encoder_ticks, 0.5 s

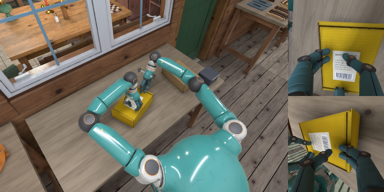R joints 124 31 -59 42 -67 99 -80, 604 39 103, -32 46 -83, 47 -68 -56, 16, tips 0 -18 146, 12 14 146, -12 15 146. L joints 134 67 -81 100 -68 93 99, 507 140 105, -8 -4 -100, 81 57 -9, 31, tips 0 25 146, 12 -23 147, -12 -23 147. Torso joints 273. Base. Camera -76 365 1006, 55 -28 -79, -40 -92 4
3461,2396,1376,2527,1289,3172,1138,16,0,-18,146,12,14,146,-12,15,146,3575,2811,1125,3190,1277,3106,3170,31,0,25,146,12,-23,147,-12,-23,147,273,0,0,2048

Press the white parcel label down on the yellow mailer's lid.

3456,2392,1375,2521,1289,3172,1132,26,0,-18,146,12,26,149,-12,24,148,3575,2800,1124,3177,1274,3105,3168,30,0,24,145,12,-22,147,-12,-22,147,273,0,0,2048
